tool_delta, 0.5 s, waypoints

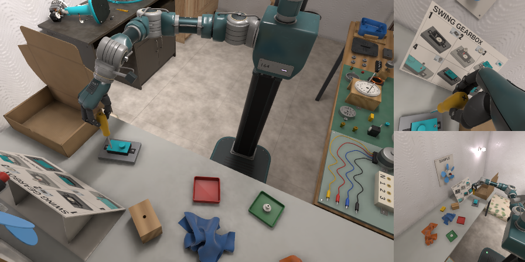R -285 615 560, -1 100 -1, -65 -1 -76, 20, tips 15 27 124, 24 63 125, 6 61 125, -10 42 56, -22 41 51. Base. Camera 1645, 4 76 65, 100 -5 0

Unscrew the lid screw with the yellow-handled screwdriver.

R454485505500500493485t502520493i498488496m500492496r500500500l501500500
